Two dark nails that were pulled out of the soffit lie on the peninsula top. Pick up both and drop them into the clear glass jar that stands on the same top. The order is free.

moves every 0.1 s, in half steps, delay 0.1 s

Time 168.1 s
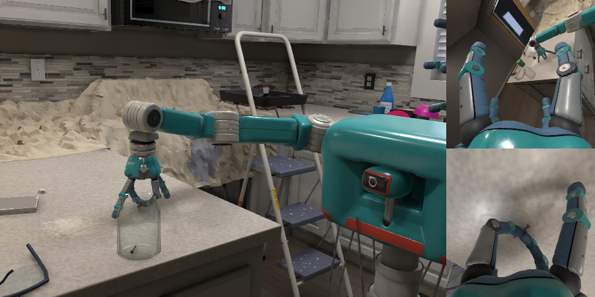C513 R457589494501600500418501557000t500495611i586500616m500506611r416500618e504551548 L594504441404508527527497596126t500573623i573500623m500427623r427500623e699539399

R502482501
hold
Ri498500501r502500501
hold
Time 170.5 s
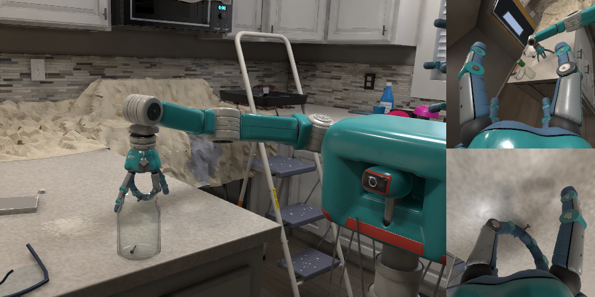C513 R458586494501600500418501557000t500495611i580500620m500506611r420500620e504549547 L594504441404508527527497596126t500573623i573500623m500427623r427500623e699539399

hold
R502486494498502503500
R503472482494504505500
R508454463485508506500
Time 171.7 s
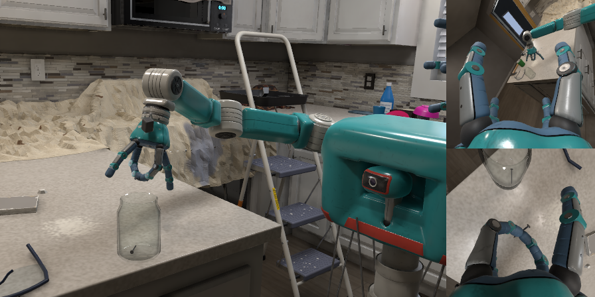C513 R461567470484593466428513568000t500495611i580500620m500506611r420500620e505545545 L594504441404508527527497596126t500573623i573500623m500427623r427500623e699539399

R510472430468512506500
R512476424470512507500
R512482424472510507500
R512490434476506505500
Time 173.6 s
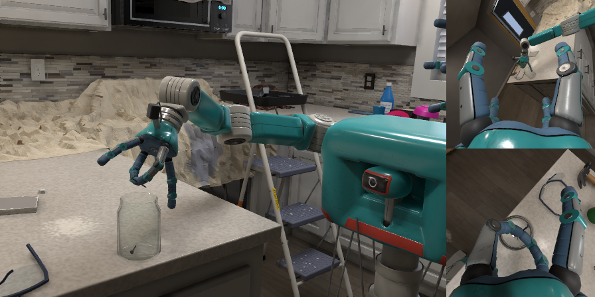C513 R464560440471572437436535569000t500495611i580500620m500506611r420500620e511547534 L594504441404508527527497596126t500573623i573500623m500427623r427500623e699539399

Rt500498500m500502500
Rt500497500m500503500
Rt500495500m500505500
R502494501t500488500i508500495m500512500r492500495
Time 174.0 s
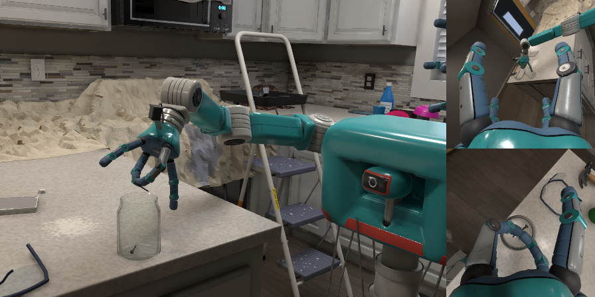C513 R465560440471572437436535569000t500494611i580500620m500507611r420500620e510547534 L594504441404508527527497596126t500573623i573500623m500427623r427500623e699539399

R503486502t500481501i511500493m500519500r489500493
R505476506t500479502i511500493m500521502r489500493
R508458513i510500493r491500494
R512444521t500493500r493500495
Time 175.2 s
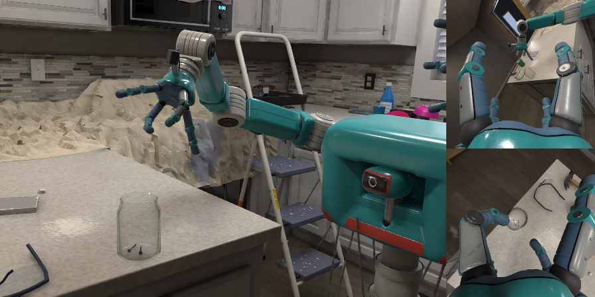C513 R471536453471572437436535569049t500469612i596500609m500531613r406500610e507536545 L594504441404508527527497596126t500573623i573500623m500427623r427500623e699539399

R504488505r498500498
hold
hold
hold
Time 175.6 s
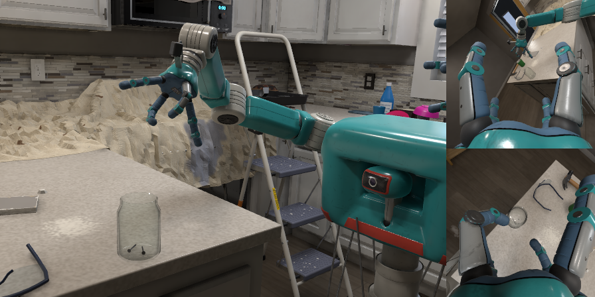C513 R473532455471572437436535569049t500469612i596500609m500531613r406500611e507535546 L594504441404508527527497596126t500573623i573500623m500427623r427500623e699539399

hold
Rr498500498
hold
hold
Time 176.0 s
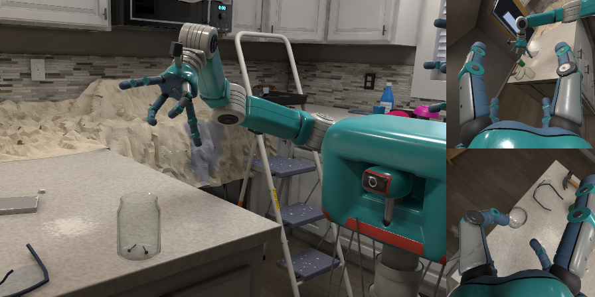C513 R473532455471572437436535569049t500469612i596500609m500531613r406500611e507535546 L594504441404508527527497596126t500573623i573500623m500427623r427500623e699539399

Rr498500498
hold
hold
Rr498500498
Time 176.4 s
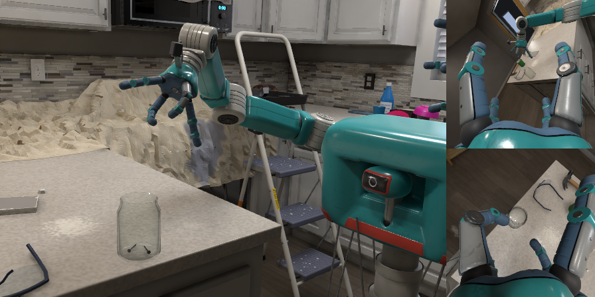C513 R473533455471572437436535569049t500469612i596500609m500531613r408500612e507535546 L594504441404508527527497596126t500573623i573500623m500427623r427500623e699539399

hold
Rr496500496
hold
hold
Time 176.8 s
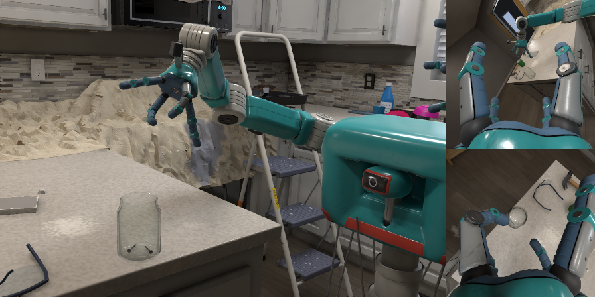C513 R473533455471572437436535569049t500469612i596500609m500531613r409500613e507535546 L594504441404508527527497596126t500573623i573500623m500427623r427500623e699539399

hold
hold
hold
hold
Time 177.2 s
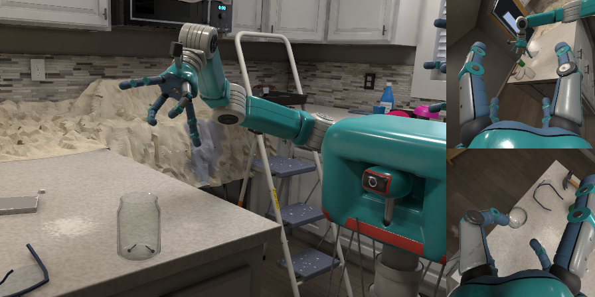C513 R473533455471572437436535569049t500469612i596500609m500531613r408500612e507535546 L594504441404508527527497596126t500573623i573500623m500427623r427500623e699539399

hold
hold
hold
hold
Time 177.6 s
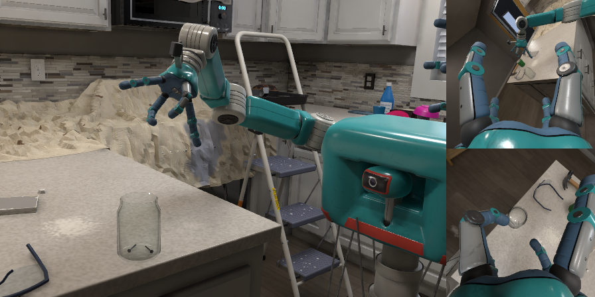C513 R473533455471572437436535569049t500469612i596500609m500531613r408500612e507535546 L594504441404508527527497596126t500573623i573500623m500427623r427500623e699539399

hold
hold
hold
hold
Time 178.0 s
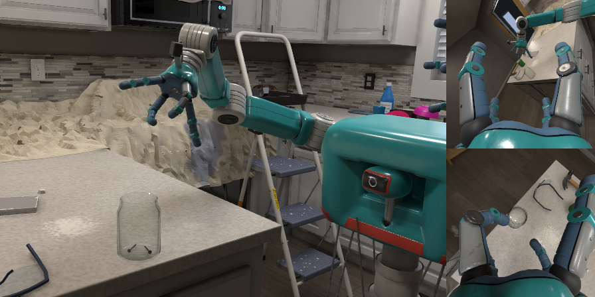C513 R473533455471572437436535569049t500469612i596500609m500531613r408500612e507535546 L594504441404508527527497596126t500573623i573500623m500427623r427500623e699539399

hold
hold
hold
hold
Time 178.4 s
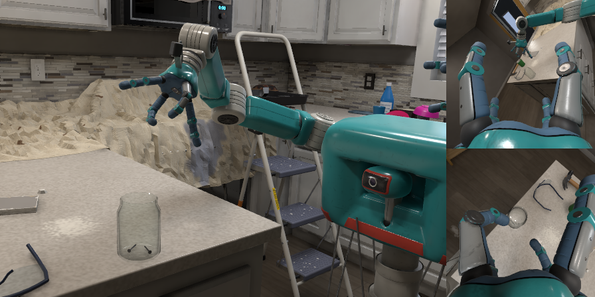C513 R473533455471572437436535569049t500469612i596500609m500531613r408500612e507535546 L594504441404508527527497596126t500573623i573500623m500427623r427500623e699539399

hold
hold
hold
hold
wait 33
done
